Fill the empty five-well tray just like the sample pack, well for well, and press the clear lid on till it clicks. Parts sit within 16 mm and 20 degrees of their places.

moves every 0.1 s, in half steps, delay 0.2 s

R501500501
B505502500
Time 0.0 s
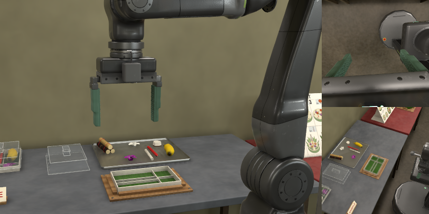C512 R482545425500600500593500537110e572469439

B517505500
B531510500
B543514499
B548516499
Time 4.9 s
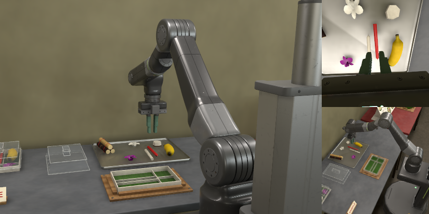C512 R491603611500600500594500535016e510501531

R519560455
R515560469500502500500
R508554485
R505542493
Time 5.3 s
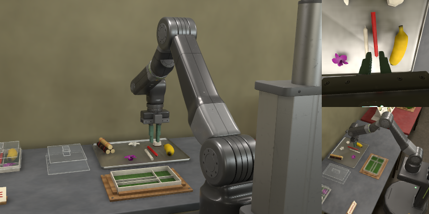C512 R494614603500600500594500535016e510501530

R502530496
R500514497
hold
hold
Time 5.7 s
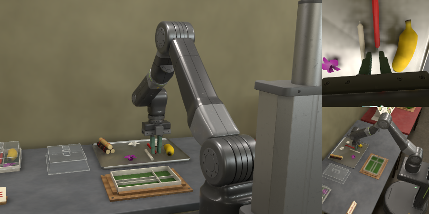C512 R495623602500600499594500534016e509504533

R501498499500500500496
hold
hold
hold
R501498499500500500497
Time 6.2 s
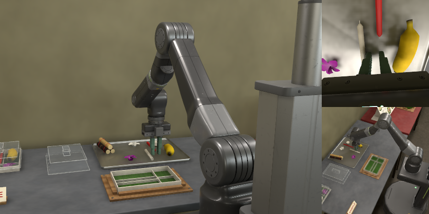C512 R495623602500600499594500534012e509504533

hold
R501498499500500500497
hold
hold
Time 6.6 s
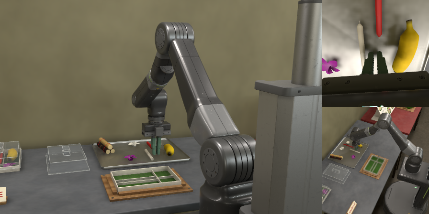C512 R495623602500600499594500534000e509504533

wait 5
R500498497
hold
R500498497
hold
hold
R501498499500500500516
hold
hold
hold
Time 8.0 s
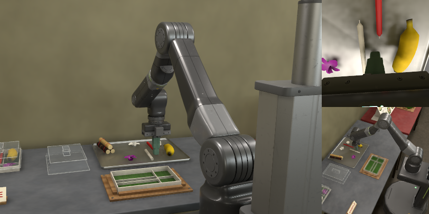C512 R495623601500600499594500534000e509504533

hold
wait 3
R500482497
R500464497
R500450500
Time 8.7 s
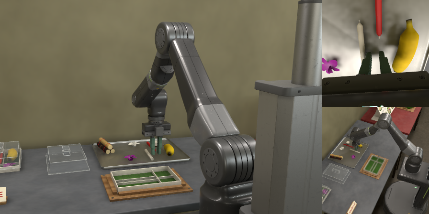C512 R495621601500600499594500534016e510503532

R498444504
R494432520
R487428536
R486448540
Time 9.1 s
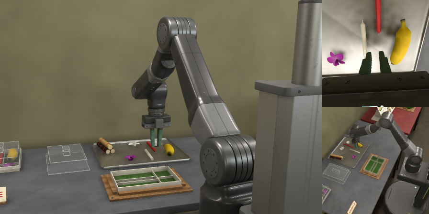C512 R494611602500600499594500534016e511499529

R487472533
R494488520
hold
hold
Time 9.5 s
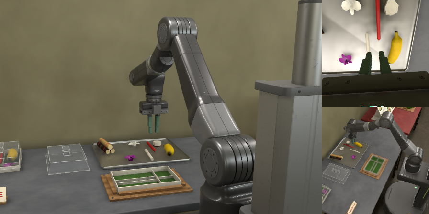C512 R491601611500600499594500534016e511501531

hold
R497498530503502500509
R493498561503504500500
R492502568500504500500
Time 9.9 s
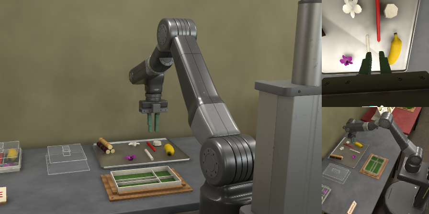C512 R491601613500600500594500534016e511502532

R495500559500504500500
R499498534
R500498508
hold
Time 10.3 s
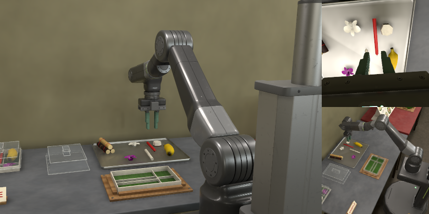C512 R490601626500600500595500531025e509512540

hold
hold
hold
R502526493
R503556489
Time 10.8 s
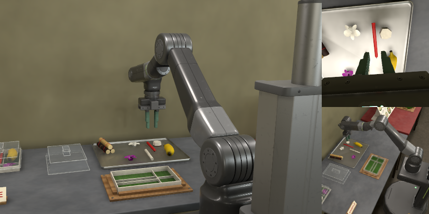C512 R490601626500600500595500531025e509512540

R503578489
R503582492
R503566494
R502542496
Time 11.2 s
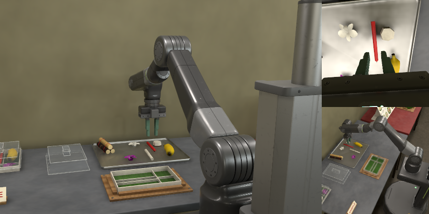C512 R490617624500600500595500531025e508516543

R500518497
hold
R501498499
R501498499500500500496
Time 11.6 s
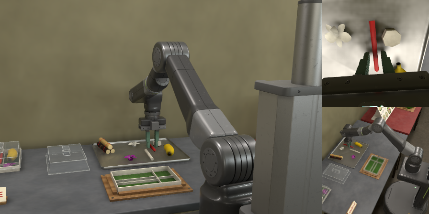C512 R490623624500600500595500531025e507519544

hold
hold
hold
R500498497500500500496
hold
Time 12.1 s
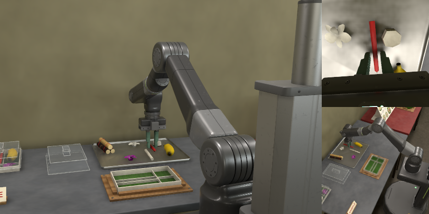C512 R490623624500600500595500531018e507519544

R501498499501500501496
R501498499
R501498499500500500496
hold
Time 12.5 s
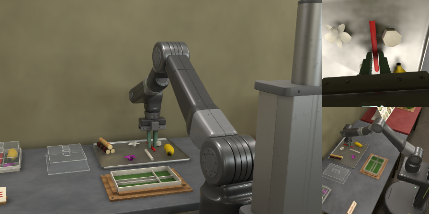C512 R490623624500600500595500531014e507519544

R500498497500500500497
R500498497
hold
hold
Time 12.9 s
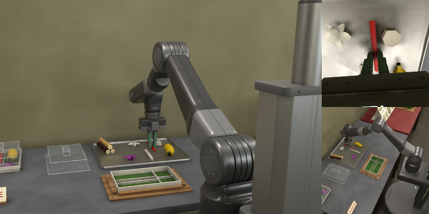C512 R490623624500600500595500531010e507519544

R501478499
R500458492500496500500
R497442465500484500500
R494438435500470500500
R494452405500456500500
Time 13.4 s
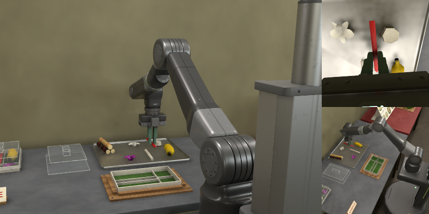C512 R490613619500600500592500539010e508513540

R492476385500446500500
R489492379500442500500
R489498376499442499500
R491498378499442499500
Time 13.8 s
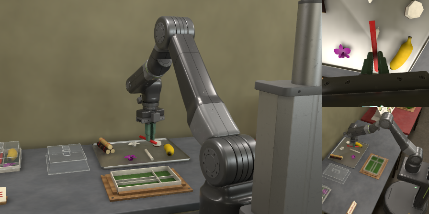C512 R488609594500600501568500573010e509496524

R491498378500442500500
R492498377499442501500
R492498377497442500500
R491498378499442499500
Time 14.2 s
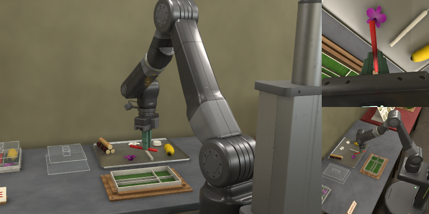C512 R486609567500600500529500596010e510485508

R489500379500442500500
R490502381499444501500
R492506388499448501500
R493514416500460500500
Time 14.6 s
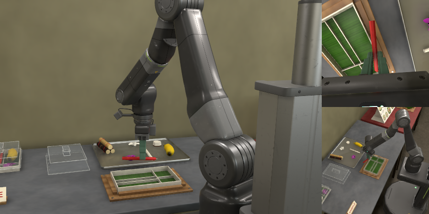C512 R484609543500600500491500600010e511478492

R496520449500476500500
R500514476497488500500
hold
hold
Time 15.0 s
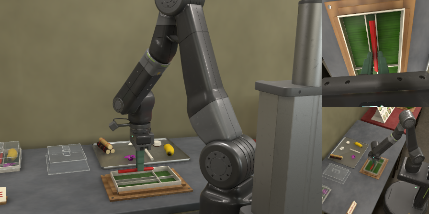C512 R483612530500600500469500595010e510477487

hold
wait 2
R501500501
hold
hold
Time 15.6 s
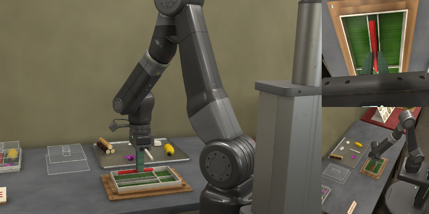C512 R483613530500600499469501595010e510477487

hold
R500518497501498501500
R497534497
R497532497
R500524497500500500506
